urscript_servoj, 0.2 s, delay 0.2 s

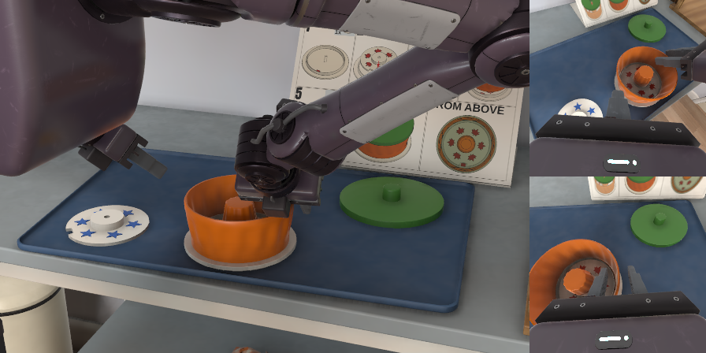R joints 71 51 -124 119 9 -53 -89, 458 -113 78, 70 19 -69, 27 -96 2, 36. L joints 43 59 -98 134 12 -57 -117, 382 70 128, 64 -30 -71, -43 -90 0, 0. Torso joints 737. Base. Camera -477 -595 599, 79 45 -41, 48 -88 -2
servoj([1.2358, 0.8901, -2.1560, 2.0810, 0.1554, -0.9326, -1.5574]) # right
rq_move(171) # right
servoj([0.7568, 1.0368, -1.7070, 2.3440, 0.2122, -0.9912, -2.0415]) # left
rq_move(255) # left
set_torso([0.737])
set_base([0.000, 0.000, 0.0000])

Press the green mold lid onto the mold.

servoj([1.2436, 0.9085, -2.1465, 2.1018, 0.1355, -0.9365, -1.5537]) # right
servoj([0.7600, 1.0600, -1.7006, 2.3459, 0.1828, -0.9504, -2.0346]) # left
rq_move(254) # left
set_base([0.000, 0.000, 0.0003])
